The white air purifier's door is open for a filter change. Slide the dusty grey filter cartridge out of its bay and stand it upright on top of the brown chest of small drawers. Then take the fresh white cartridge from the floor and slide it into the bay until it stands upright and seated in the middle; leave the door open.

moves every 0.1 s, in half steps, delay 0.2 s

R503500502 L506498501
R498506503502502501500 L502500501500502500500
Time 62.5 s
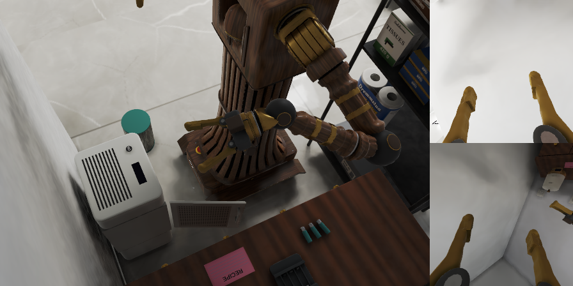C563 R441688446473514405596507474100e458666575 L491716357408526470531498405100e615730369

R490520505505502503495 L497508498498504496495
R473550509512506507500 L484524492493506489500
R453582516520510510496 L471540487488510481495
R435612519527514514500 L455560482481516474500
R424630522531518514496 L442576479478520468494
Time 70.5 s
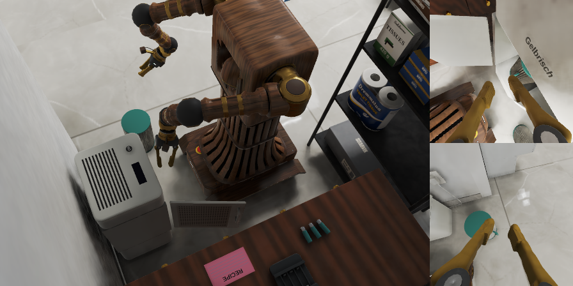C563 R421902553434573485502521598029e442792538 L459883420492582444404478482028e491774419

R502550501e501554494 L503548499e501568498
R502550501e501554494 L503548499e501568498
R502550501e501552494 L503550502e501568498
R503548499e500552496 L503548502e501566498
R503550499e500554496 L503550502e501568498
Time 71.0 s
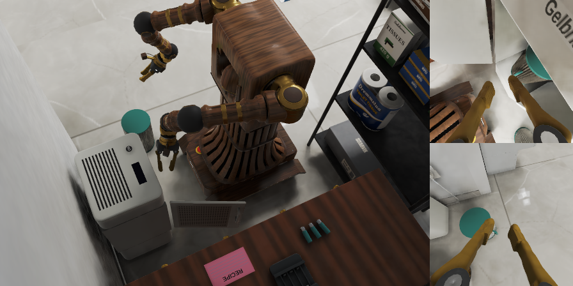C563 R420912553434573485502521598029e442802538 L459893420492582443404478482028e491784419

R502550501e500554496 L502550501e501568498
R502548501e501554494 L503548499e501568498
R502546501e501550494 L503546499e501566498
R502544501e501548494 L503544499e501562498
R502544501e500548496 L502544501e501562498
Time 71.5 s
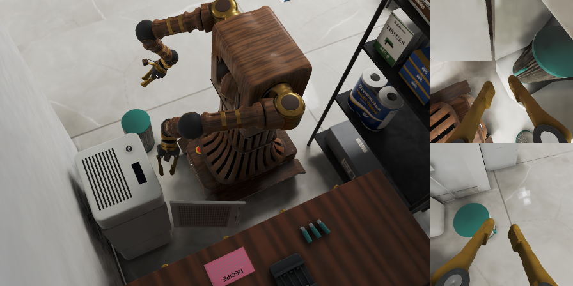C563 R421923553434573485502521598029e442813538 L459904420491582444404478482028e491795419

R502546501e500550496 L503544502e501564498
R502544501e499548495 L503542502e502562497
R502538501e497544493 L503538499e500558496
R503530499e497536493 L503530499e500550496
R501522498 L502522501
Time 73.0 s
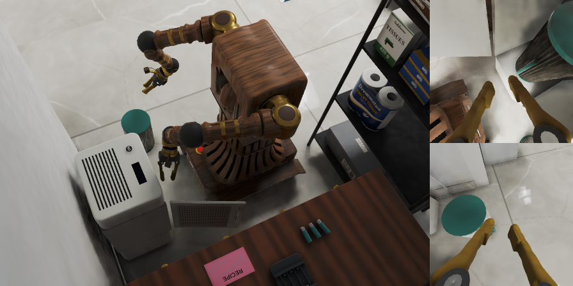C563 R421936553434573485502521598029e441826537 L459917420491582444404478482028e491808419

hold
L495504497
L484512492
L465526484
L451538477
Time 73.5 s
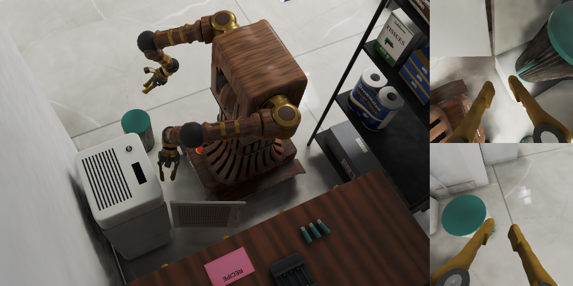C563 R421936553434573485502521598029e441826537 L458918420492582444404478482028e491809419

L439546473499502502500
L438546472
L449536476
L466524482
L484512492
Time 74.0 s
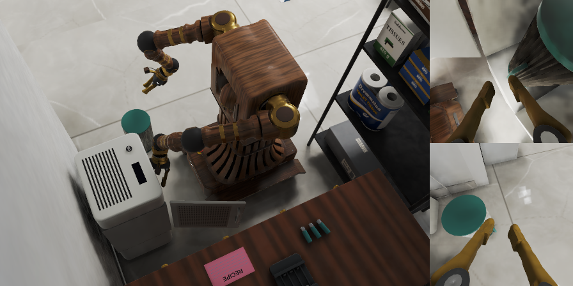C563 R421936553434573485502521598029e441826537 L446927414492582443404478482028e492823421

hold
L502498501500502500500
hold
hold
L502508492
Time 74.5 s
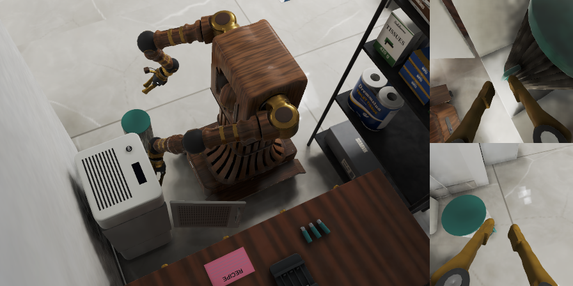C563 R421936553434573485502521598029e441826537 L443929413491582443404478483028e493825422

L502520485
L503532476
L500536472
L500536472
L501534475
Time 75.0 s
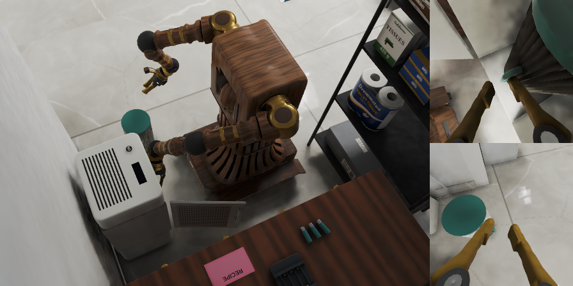C563 R421936553434573485502521598029e441826537 L443934410491582443404478483028e495831422

L503522483
L505510491
hold
hold
hold
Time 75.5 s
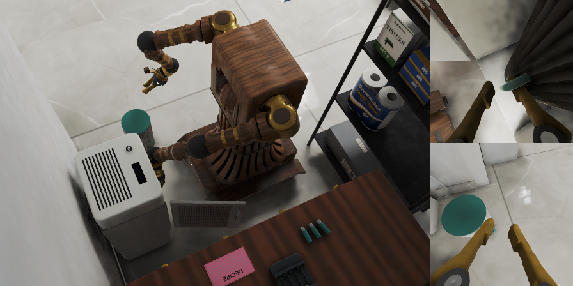C563 R421936553434573485502521598029e441826537 L442939406491582443404478483028e497837422

L504494500500500500472
hold
hold
hold
hold
hold
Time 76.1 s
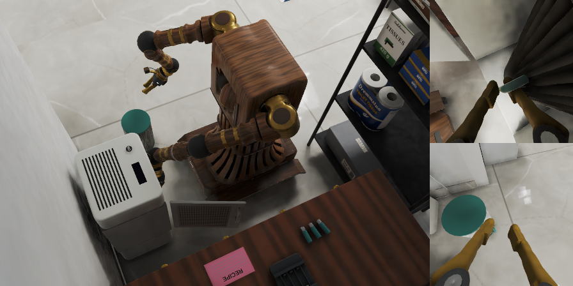C563 R421936553434573485502521598029e441826537 L442939406491582443404478483010e497837422

hold
hold
hold
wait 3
L511486505
L521480508
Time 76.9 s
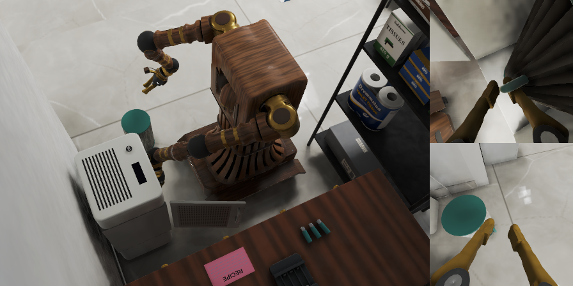C563 R421936553434573485502521598029e441826537 L442939406491582443404478483009e497838422

L541480518
L563486527
L581490535
L587492539
L590494541
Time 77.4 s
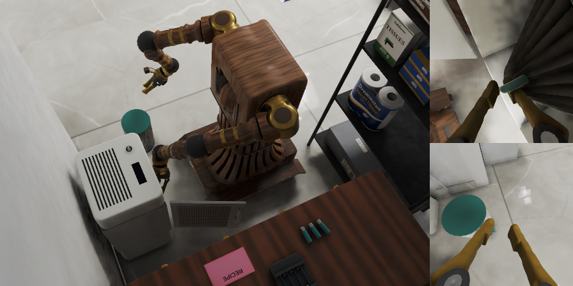C563 R421936553434573485502521598029e441826537 L451938410491582444404478484009e495829419

L592494542e501498491
L593490543e502502489
L595488544
L597488545
L600488544e506516490
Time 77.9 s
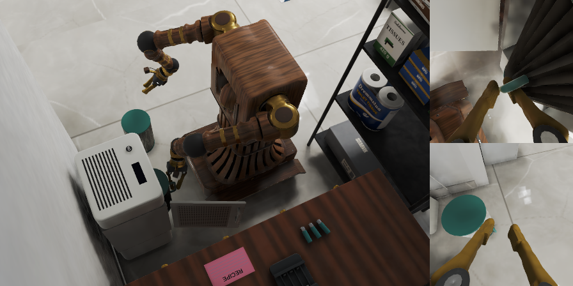C563 R421936553434573485502521598029e441826537 L470936419491582444404478484010e494825417

L598488543e508522491
L595488544
L579490536
L560490529499500502500
L535494516
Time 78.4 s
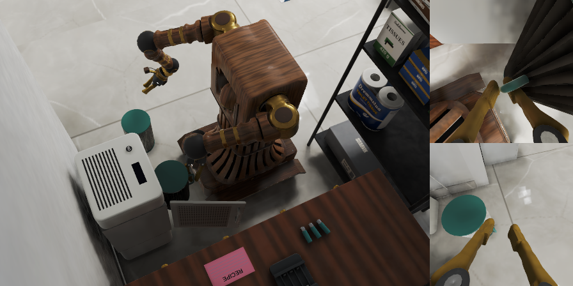C563 R421936553434573485502521598029e441826537 L489935428491582444404478483010e494826417

hold
L505496503
hold
L502496501498500503500
hold
hold
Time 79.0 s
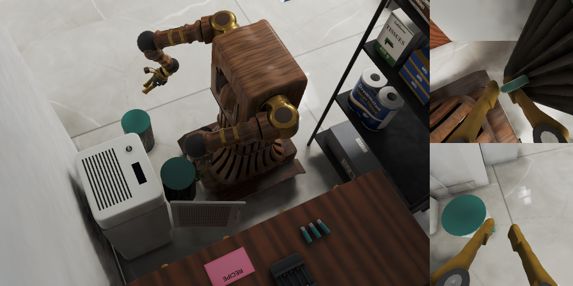C563 R421936553434573485502521598029e441826537 L495934431491582444404479483010e494828419

hold
R502494501 L502492501
R502488501e500492496 L502486501e501492494
R502478501e500484496 L502476501e501482494
R502470501e503474495 L500466500e503472495
R502460501e503464495 L502458501e502462497
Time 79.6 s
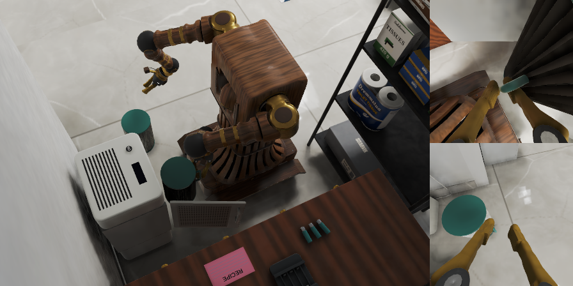C563 R421935553434573485502521598029e441825537 L495933431491582443404478483010e494826418

R502452501e503456495 L502450501e502454497
R503442499e500448496 L502442501e499446497
R501434498e499440495 L500434500e499440495
R500432500e499438495 L500432500e499438495
R502436501e499440495 L502434501498500503500e499440495
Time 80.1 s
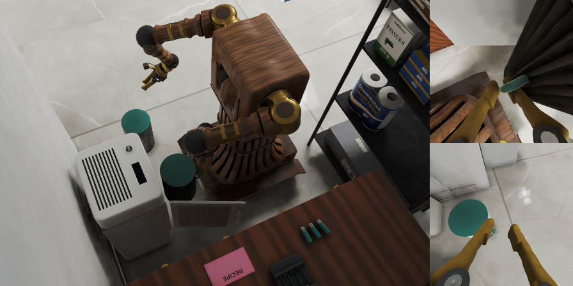C563 R421926553434573485502521598029e441814537 L495923431491582443404478483010e494816418

R502446501e500450496 L502442501e500448496
R502448501e500452496 L502446501e500450496
R502450501e500454496 L502450501e502452497
R502448501e501452494 L502446501e500450496
R502450501e501452494 L502448501e500450496
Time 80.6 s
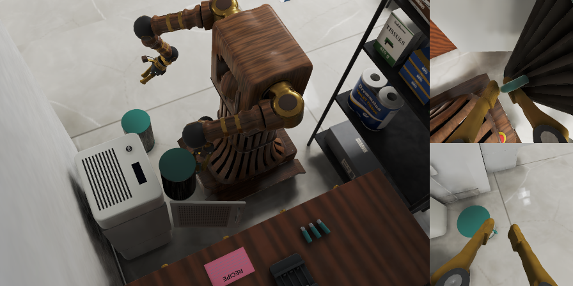C563 R421913553434573485502521598029e441802537 L495911431491582443404478484010e494804418

R502450501e501454494 L502448501e500450496
R502450501e501454494 L502448501e500452496
R502450501e501454494 L502448501e500452496
R502450501e501452494 L502448501e500452496
R503450499e501452494 L502448501e500450496
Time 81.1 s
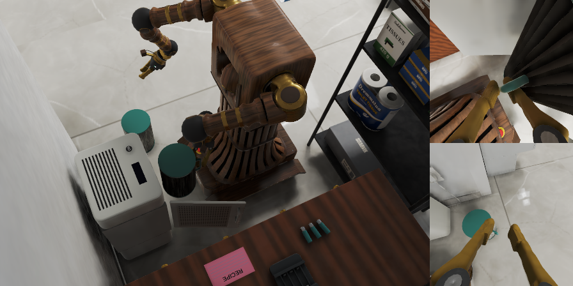C563 R421902553434573485502521598029e441792537 L495900431491582443404478484010e494794418

R503450499e501452494 L502448501e500450496
R502450501e501452494 L502448501e500450496
R502450501e501452494 L502448501e501450494
R502446501e501448494 L502446501e501448494
R502442501e501446494 L502442501e501446494
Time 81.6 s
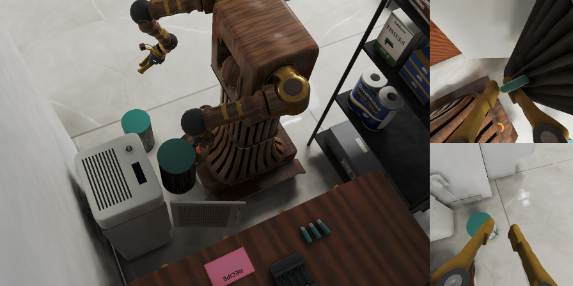C563 R421892553434573485502521598029e441781538 L495889430491582443404478484010e494783418

R502440501e500444493 L502440501e500442496
R502446501e501448494 L502444501e500446496
R502444501e500446493 L502442501e500444496
R502444501e501446494 L502442501e501446494
R502444501e501446494 L502442501e501444494
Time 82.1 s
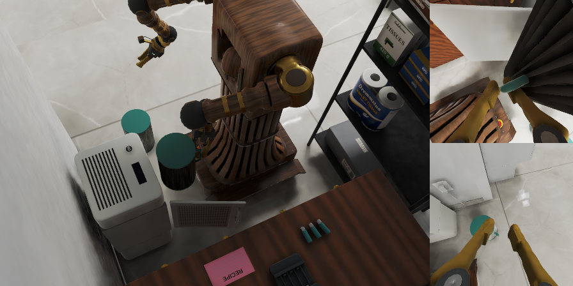C563 R421880553434573485502521598029e441770538 L495878430491582443404478484010e494771418

R503442499e501444494 L502440501e501442494
R503442499e501446494 L502442501e500442496
R502442501e500444493 L502440501e500442496
R503444502e500446493 L502442501e501444494
R503446502e500448493 L502444501e501446494
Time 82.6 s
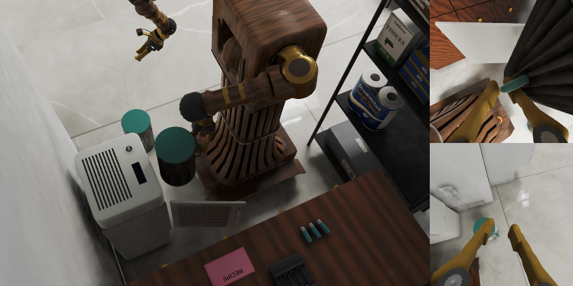C563 R420868553434573485502521598029e441758538 L495866430491582443404478484010e494759419

R503446502e500448493 L503446502e501448494
R502450501e501452494 L503450502e500450496
R502458501e502458492 L503456502e502456497
R502468501e504468493 L502464501e502464497
R503478499 L502474501e503476495
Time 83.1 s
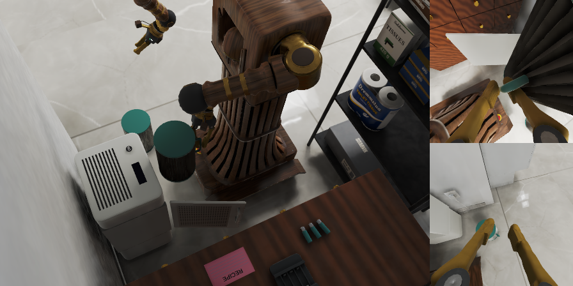C563 R420857553434573485502521598029e441747538 L495855430491582443404478484010e494748419

R503486499 Le501486494
hold
hold
R502496501
hold
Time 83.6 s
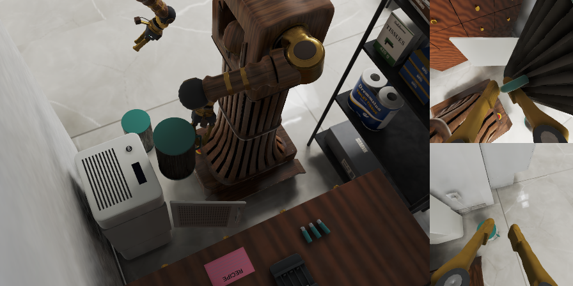C563 R421854553434573485502521598029e441744538 L495851430491582443404478484010e494746419

hold
L502480504
L501460505
L502430508
L504410509
L503396511
L503392511
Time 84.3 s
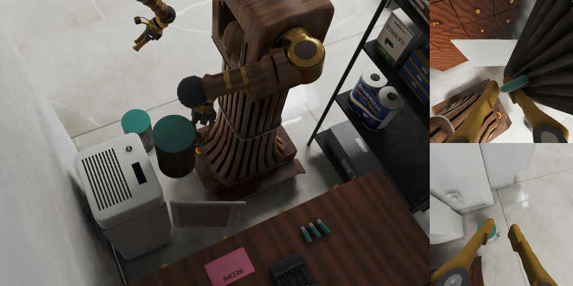C563 R421853553434573485502521598029e441744538 L495844431490582443404477484010e493738418

L503390511
L503390511499498502500
L503390507
L502392501499496502500
L502394489498494503500
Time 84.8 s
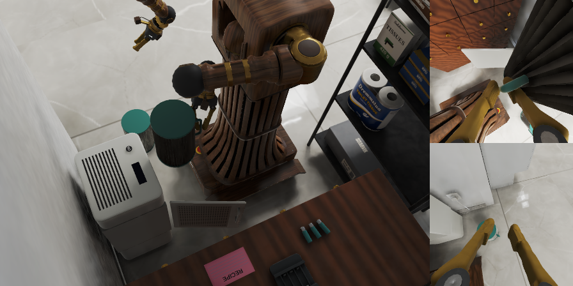C563 R421853553434573485502521598029e441744538 L495821433491582444404477483010e492720415

L500396477498490503500
L499400460499486502500
L497408447499482502500
L498418433499478502500
L499426425498474503500
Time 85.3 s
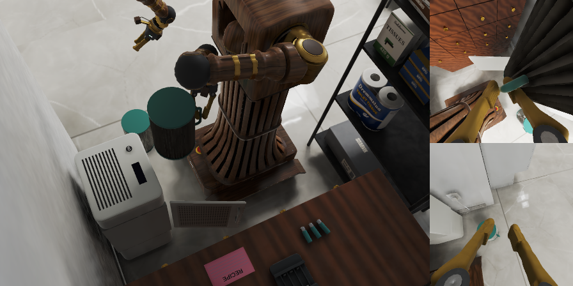C563 R421853553434573485502521598029e441744538 L494799429494582443405477477010e498701405

L498432419496474502500
L498436415496472502500
L496438414496472502500
L497438412498472503500
L499438413498472503500e569482432
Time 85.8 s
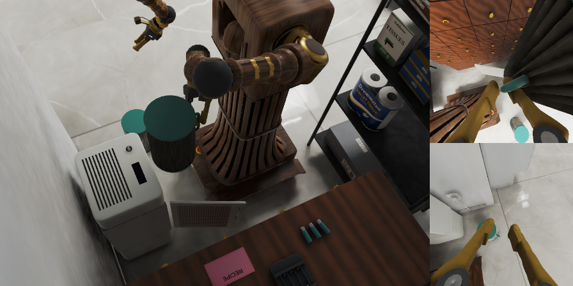C563 R421853553434573485502521598029e441744538 L493784412505582443412477459010e512688388

L503440410497472501500e568488438
L508442409497472501500
L516446409497470501500
L522448410496468502500
L529452410496468502500
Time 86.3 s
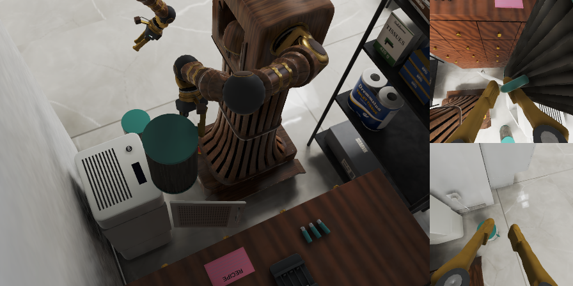C563 R420853553434573485502521598029e441744538 L493772392517583446422478441010e529683375

L536456410496468502500
L545460410496468502500
L551464412496466502500
L557468413497466501500
L563472416496466500500
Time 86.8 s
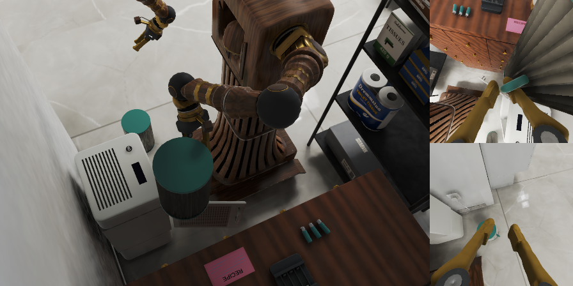C563 R421853553434573485502521598029e441744538 L500763372529583452439478424010e548682366

L568476419496468500500
L574480421496468500500
L577482423496468500500
L581484425496466500500e536510491
L583484429496466500500
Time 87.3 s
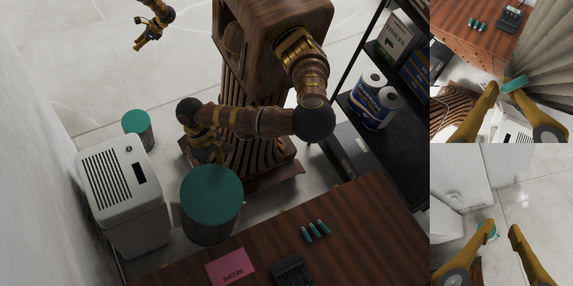C563 R421853553434573485502521598029e441744538 L513759354540583461459478411010e566686360

L587484434496466500500
L594484438496466500500
L601486445497464498500
L607486450495464497500e540520499
L613486461495464497500e537500508
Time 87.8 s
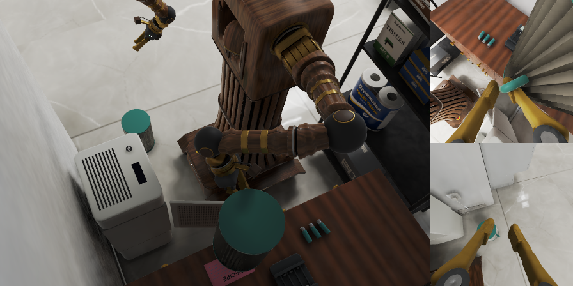C563 R421853553434573485502521598029e441744538 L531757340548583473483479404010e584693358

L635518479507464481500e492432528
L578498487501480494500e439358554
L551488493497488498500e396328570
L518458485482490510500e366332590
L527470491484488507500e383390569
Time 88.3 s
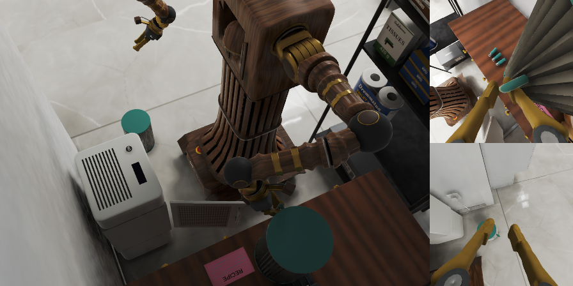C563 R421853553434573485502521598029e441744538 L552760334558581489504484401010e588680365

L534484490e412444538
L530492493493492500500e445486509
L530494497497492498500e458500496
L529492499497492498500e462504493
L540494499497490498500e464502494
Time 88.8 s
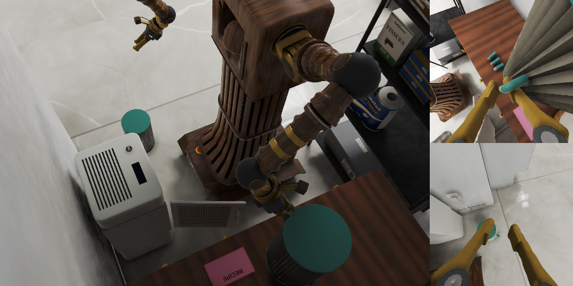C563 R421853553434573485502521598029e441744538 L556756332555583488511478403010e578663377

L566494496495482497500e464496502
L591496497495474497500e461492507
L606498499497470498500e458492507
L609502505497468498500e453494504
L609506513497468498500e449498499
